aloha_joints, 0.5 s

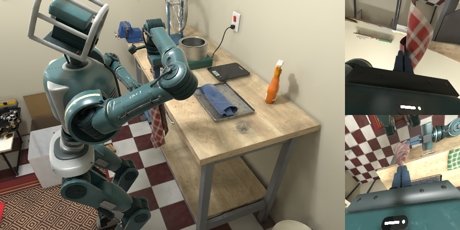R joints 124 26 -85 111 -54 96 -88, 312 -48 1134, 0 1 -100, 7 100 1, 2. L joints 44 56 -83 128 -55 16 -77, 284 -6 900, 1 -98 -22, 100 1 0, 2. Torso joints 359. Base. Camera 68 -913 1647, 26 75 -61, 94 -34 -1
[0.776, 0.980, -1.448, 2.242, -0.958, 0.282, -1.342, 0.02, 2.158, 0.450, -1.480, 1.936, -0.951, 1.678, -1.528, 0.02, 0.359, 0.000, 0.000, 0.000]

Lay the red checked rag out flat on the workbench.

[1.072, 1.110, -1.626, 2.309, -1.060, 0.340, -1.106, 0.03, 2.159, 0.515, -1.512, 1.968, -0.945, 1.593, -1.289, 0.03, 0.360, 0.000, 0.000, 0.000]
